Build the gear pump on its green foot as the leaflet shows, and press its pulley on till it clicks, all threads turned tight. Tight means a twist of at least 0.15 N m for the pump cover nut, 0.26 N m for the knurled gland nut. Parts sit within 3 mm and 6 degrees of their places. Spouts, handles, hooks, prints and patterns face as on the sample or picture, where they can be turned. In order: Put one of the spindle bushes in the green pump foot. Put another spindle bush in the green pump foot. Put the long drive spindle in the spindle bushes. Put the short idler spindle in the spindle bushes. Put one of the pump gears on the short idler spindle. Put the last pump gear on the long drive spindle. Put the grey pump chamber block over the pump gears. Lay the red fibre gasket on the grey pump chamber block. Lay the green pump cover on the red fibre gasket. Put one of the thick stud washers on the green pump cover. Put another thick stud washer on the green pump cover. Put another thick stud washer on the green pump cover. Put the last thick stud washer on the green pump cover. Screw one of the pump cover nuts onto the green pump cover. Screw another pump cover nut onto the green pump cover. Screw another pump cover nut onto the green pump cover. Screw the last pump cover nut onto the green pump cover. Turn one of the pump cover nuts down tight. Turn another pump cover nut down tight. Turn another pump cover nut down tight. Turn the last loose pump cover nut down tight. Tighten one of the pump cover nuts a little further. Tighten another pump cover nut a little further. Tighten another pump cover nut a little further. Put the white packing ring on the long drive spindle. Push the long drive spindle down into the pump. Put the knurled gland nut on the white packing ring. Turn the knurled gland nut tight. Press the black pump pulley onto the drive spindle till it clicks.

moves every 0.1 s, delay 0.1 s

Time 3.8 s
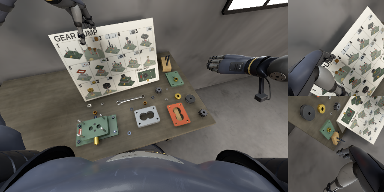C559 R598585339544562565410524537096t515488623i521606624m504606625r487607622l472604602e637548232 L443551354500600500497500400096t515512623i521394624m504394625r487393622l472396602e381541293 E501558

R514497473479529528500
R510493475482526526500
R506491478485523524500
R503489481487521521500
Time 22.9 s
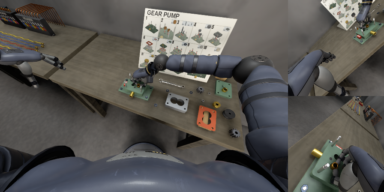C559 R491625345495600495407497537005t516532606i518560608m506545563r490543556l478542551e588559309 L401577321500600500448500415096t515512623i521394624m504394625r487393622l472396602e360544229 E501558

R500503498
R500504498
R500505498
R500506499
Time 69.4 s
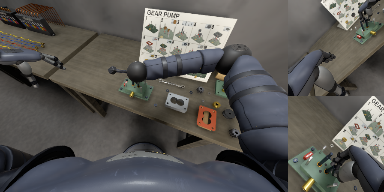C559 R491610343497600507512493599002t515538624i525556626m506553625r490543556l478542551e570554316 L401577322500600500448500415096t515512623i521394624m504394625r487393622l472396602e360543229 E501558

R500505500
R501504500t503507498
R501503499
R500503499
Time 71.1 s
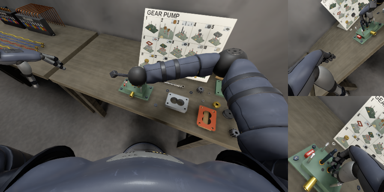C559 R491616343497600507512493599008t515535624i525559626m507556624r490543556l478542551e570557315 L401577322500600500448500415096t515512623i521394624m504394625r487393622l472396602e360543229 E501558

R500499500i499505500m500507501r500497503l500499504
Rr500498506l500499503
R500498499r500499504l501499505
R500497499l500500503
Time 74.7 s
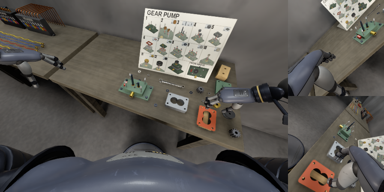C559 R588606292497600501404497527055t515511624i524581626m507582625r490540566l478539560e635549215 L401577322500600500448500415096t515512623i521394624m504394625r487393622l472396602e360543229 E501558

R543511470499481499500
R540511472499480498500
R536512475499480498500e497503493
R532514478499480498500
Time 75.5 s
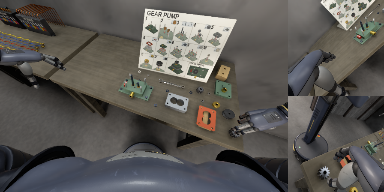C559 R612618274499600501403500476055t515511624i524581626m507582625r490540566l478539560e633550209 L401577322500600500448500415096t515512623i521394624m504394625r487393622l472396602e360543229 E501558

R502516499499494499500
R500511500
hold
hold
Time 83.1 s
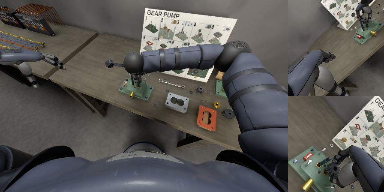C559 R490607344500600500512500599032t515522624i524566626m506570625r490543556l478541551e568551316 L401577322500600500448500415096t515512623i521394624m504394625r487393622l472396602e360543229 E501558

hold
R500501500501500500500
R500503500
R500504500
R500504500
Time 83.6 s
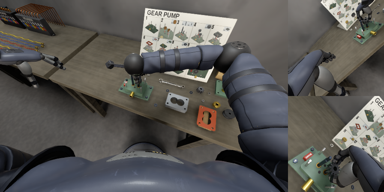C559 R490608344500600501513499599032t515522624i524566626m506570625r490543556l478541551e568552316 L401577322500600500448500415096t515512623i521394624m504394625r487393622l472396602e360543229 E501558

R500504500
R500503499
R500505499
R500508499
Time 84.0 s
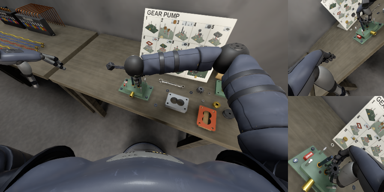C559 R490610344500600501512499599032t515522624i524566626m506570625r490543556l478541551e568553316 L401577322500600500448500415096t515512623i521394624m504394625r487393622l472396602e360543229 E501558

R501512500
R501514500
R500513500
R500510500
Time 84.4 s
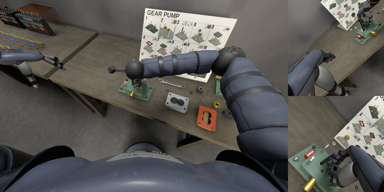C559 R490615344500600501513499599032t515522624i524566626m506570625r490543556l478541551e567557316 L401577322500600500448500415096t515512623i521394624m504394625r487393622l472396602e360543229 E501558

R500505500
R500502500
hold
hold
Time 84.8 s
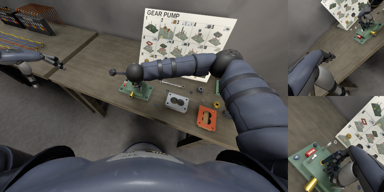C559 R490618344500600501512499599032t515522624i524566626m506570625r490543556l478541551e567558316 L401577322500600500448500415096t515512623i521394624m504394625r487393622l472396602e360543229 E501558

hold
R500500499t500507499i499497500m501495499e499495501
R500501499t500501500i500499500m500499500e499498500
R501500500t500498500i500501500m500501500e500498500
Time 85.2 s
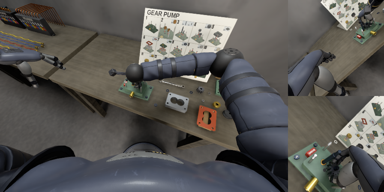C559 R490618344500600501512499599033t515521625i524567626m506571626r490543556l478541551e567557316 L401577322500600500448500415096t515512623i521394624m504394625r487393622l472396602e360543229 E501558

Rt500498500i500503500m500503500e500499500
R501499500t500497500i500504500m500504500
R500497500t500493500i500512500m500508500r500499502l500499501
R500491500t500491499i500513499m500508499r500497503l501497503
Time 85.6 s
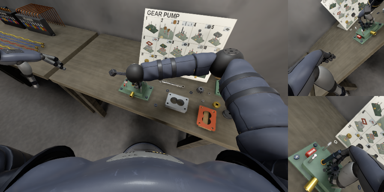C559 R490618344500600501513499599043t515517625i524573626m506576626r490542556l478541551e567557316 L401577322500600500448500415096t515512623i521394624m504394625r487393622l472396602e360543229 E501558

R501484499500499500500t500495499i499509499r500498506l501498505
R506475499500495500500t500499500m500502500r500499504
R514468498500491500500r500500503l500500502
R529472496500488500500r500500502l500500502
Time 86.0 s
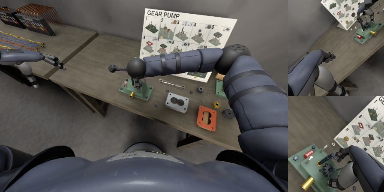C559 R494606343500600501503499600055t515512624i523582625m506582625r491540562l479539556e573552315 L401577322500600500448500415096t515512623i521394624m504394625r487393622l472396602e360543229 E501558

R543482493500486500500r500500502e555485484
R551493492500486500500r500500502l500500502e560490476
R553501493500488500500r500500502e562497470
R552506493499489500500r500500502l500500502e558502464
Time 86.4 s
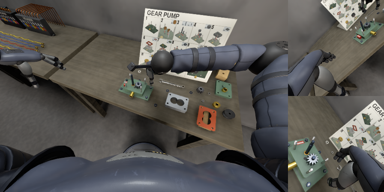C559 R513603340500600501486499599054t515512624i523582625m506581626r491540564l478539558e597548306 L401577322500600500448500415096t515512623i521394624m504394625r487393622l472396602e360543229 E501558

R551506494499488500500e556502459
R552506495500488500500e550501455
R553505496500488500500e546500451
R553505498499488500500e541499450
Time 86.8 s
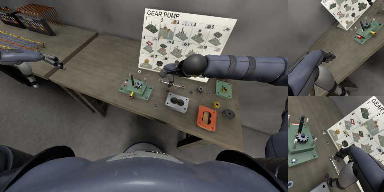C559 R536606338500600501468499595054t515512624i523582625m506581626r491540566l478539560e619548286 L401577322500600500448500415096t515512623i521394624m504394625r487393622l472396602e360543229 E501558

R553504502500488500500e534499451
R553504504500488500500e527499454
R552505504500487500500
R552505505500487500500
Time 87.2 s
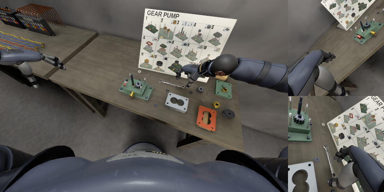C559 R561609339499600501449499586054t515512624i523582625m506581626r491540566l478539560e631548266 L401577322500600500448500415096t515512623i521394624m504394625r487393622l472396602e360543229 E501558

R553507505500487499500
R552509505500486499500
R549512505500485500500
R541517504500485500500
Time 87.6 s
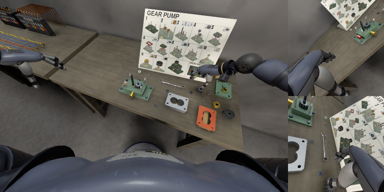C559 R581612341499600500435499576054t515512624i523582625m506581626r491540566l478539560e635549255 L401577322500600500448500415096t515512623i521394624m504394625r487393622l472396602e360543229 E501558

R530522503500485499500
R516523502500489499500
R505520501
R500512500500498500500
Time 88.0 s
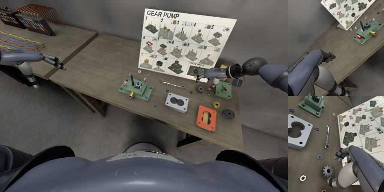C559 R589622342500600500424500565054t515512624i523582625m506581626r491540566l478539560e634552256 L401577322500600500448500415096t515512623i521394624m504394625r487393622l472396602e360543229 E501558

hold
R500500499
hold
R500501500
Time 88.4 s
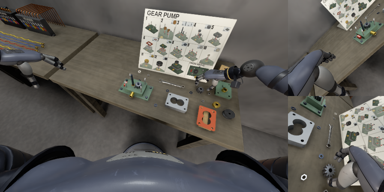C559 R589622342500600500424499565054t515512624i523582625m506581626r491540566l478539560e634552256 L401577322500600500448500415096t515512623i521394624m504394625r487393622l472396602e360543229 E501558

R500504500
R500508500
R500511500
R500513500
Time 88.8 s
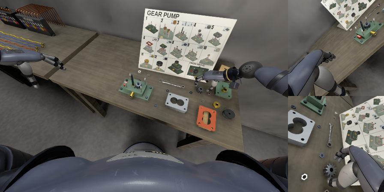C559 R589625342500600500424500565054t515512624i523582625m506581626r491540566l478539560e634553257 L401577322500600500448500415096t515512623i521394624m504394625r487393622l472396602e360543229 E501558

R500512500
R500509500
R500505500
hold
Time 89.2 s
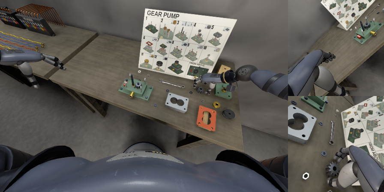C559 R589629342500600500424500565054t515512624i523582625m506581626r491540566l478539560e634554258 L401577322500600500448500415096t515512623i521394624m504394625r487393622l472396602e360543229 E501558

hold
Rt500504500i500496500m500496500
Rt500505500i500495500m500495500
Ri500495500m500495500
Rt500504500i500495500m500495500
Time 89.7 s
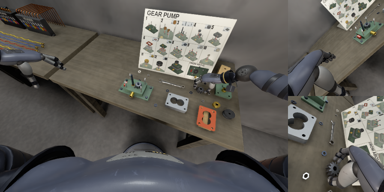C559 R589629342500600500424500565046t515516624i523577625m506577626r491540566l478539560e634554258 L401577322500600500448500415096t515512623i521394624m504394625r487393622l472396602e360543229 E501558

Rt500504500i500496500m500495500
Rt500504500i500496500m500495500
Rt500504500i500496500m500495500
Rt500499500i500496500m500495500
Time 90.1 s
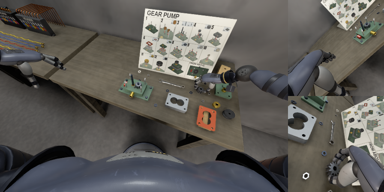C559 R589629342500600500424500565037t515519625i523571625m506570626r491540566l478539560e634554258 L401577322500600500448500415096t515512623i521394624m504394625r487393622l472396602e360543229 E501558

Ri500496501m500500499
Rt501506499i500499500m500498499
Rt501514498i500498499m500496498r500500498l501501498
Rt501518497i500496498m500493498r500500497
Rt501515497i499494499l501501497
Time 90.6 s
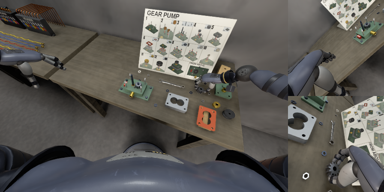C559 R589629342500600500424500565033t515522624i524572625m506569625r491540564l479540558e634554258 L401577322500600500448500415096t515512623i521394624m504394625r487393622l472396602e360543229 E501558

R500497500i499491498m500492498r500500497e500496502
R500493500r500500497l500500498
R500490500m500494498l500500498
R500491500t501513497r499500497l500500498
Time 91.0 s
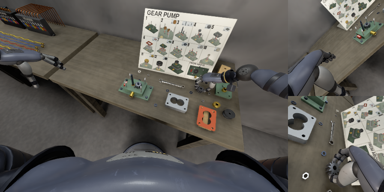C559 R589627342500600500424500565032t515523624i525571625m506567625r491540561l479540556e634552258 L401577322500600500448500415096t515512623i521394624m504394625r487393622l472396602e360543229 E501558

R499490500
R499490500r500501497l500501498
hold
R500498500
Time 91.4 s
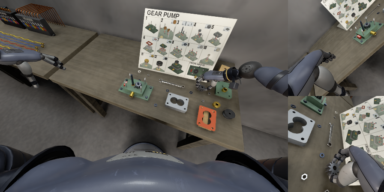C559 R589624342500600500424500565032t515523624i525571625m506567625r490541558l479541553e634551257 L401577322500600500448500415096t515512623i521394624m504394625r487393622l472396602e360543229 E501558

Ri498491498r499501499l500501498
hold
R500498500500501500500
R497491500500504500500t502514497r500502499
R491482500500508500500
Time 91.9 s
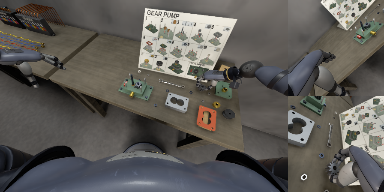C559 R589622342500600500425500567032t515523624i524571625m506567625r490542556l478542551e634551256 L401577322500600500448500415096t515512623i521394624m504394625r487393622l472396602e360543229 E501558

R478477500500512500500
R465475500500515499500
R455478501500515500500
R449481502500514500500
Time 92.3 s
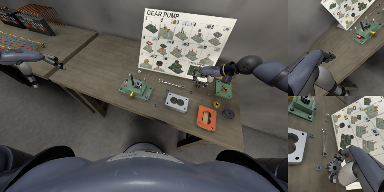C559 R573612342500600500442500581032t515523624i524571625m506567625r490543556l478542551e634549258 L401577322500600500448500415096t515512623i521394624m504394625r487393622l472396602e360543229 E501558

R447485502500513500500e489494530
R447486501500513500500e485492536
R447486501500514501500
R447486501500515501500
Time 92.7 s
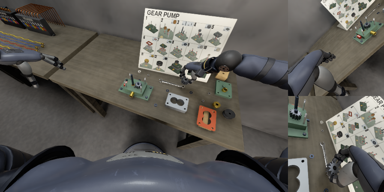C559 R552606343501600500457500590032t515523624i524571625m506567625r490543556l478542551e627546273 L401577322500600500448500415096t515512623i521394624m504394625r487393622l472396602e360543229 E501558

R447485502500516501500
R448484502500517500500e461490549
R448483502500518500500
R448483502500517500500
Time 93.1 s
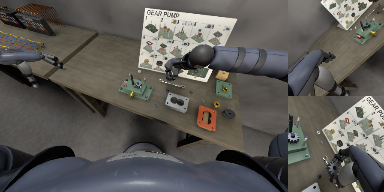C559 R530599344500600501480500598032t515523624i524571625m506567625r490543556l478542551e612542294 L401576322500600500448500415096t515512623i521394624m504394625r487393622l472396602e360543229 E501558

R447483502500516501500
R448482503500515500500e441488536
R448482503500514500500e439486530
R448483503500514500500e438488524
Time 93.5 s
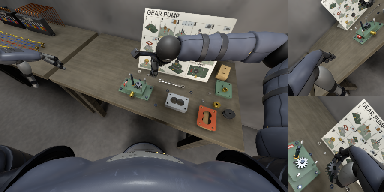C559 R504592345500600500506500600032t515523624i524571625m506567625r490543556l478542551e587538310 L401577322500600500448500415096t515512623i521394624m504394625r487393622l472396602e360543229 E501558

R448487502500515500500e437491518
R450490502500516500500e436495513
R459498502500516500500e443501508
R470507501501515501500e456505504
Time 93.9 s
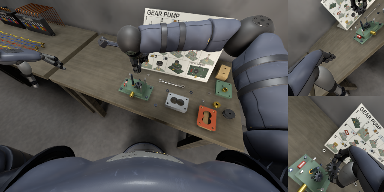C559 R485589347501600500529500596032t515523624i524571625m506567625r490543556l478542551e561536316 L401577322500600500448500415096t515512623i521394624m504394625r487393622l472396602e361543229 E501558

R485514501501510501500t500514497m501496499e475506501
R496515500500505500500e488509501
R501510500500502500500e495507501
Re500500500
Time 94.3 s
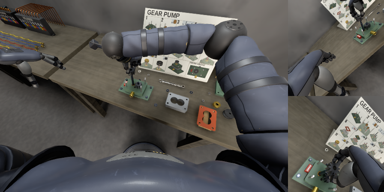C559 R482594347500600500536500593032t514523624i524571625m506568625r490543556l478542551e553539317 L401577322500600500448500415096t515512623i521394624m504394625r487393622l472396602e360543229 E501558

hold
hold
Rt502513497
R500499500
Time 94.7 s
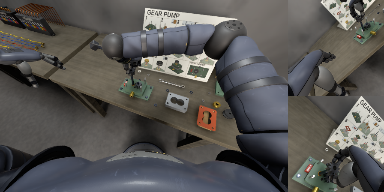C559 R482594347500600500536500593032t514523624i524571625m506568625r490543556l478542551e554538317 L401577322500600500448500415096t515512623i521394624m504394625r487393622l472396602e360543229 E501558

R500500500500501500500
R500502499501502500500
R500504498501502500500
R500504499
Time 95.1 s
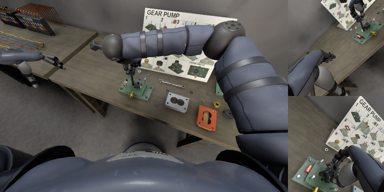C559 R482595346500600501538499592032t515523624i524571625m506568625r490543556l478542551e553539317 L401577322500600500448500415096t515512623i521394624m504394625r487393622l472396602e360543229 E501558

R500503500
R500503500
R500505499
R501507499
